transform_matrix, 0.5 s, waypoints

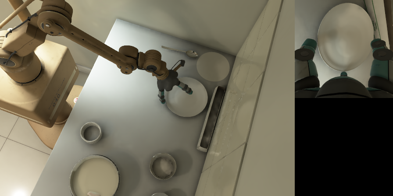R 716 147 951, 53 -3 -85, 38 -89 27, 132, tips 0 -77 120, 66 38 120, -66 38 120. Camera 774 -389 2203, -12 34 -93, 94 35 1
matrix: 0.759 0.376 0.531 0.716 0.460 -0.888 -0.029 0.147 0.460 0.266 -0.847 0.951; gripper: 0.132; thumb: 0.000 -0.077 0.120; index: 0.066 0.038 0.120; middle: -0.066 0.038 0.120

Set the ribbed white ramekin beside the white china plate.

matrix: 0.740 0.446 0.504 0.657 0.536 -0.843 -0.041 0.115 0.407 0.300 -0.863 1.022; gripper: 0.120; thumb: 0.000 -0.069 0.119; index: 0.060 0.035 0.119; middle: -0.062 0.036 0.119
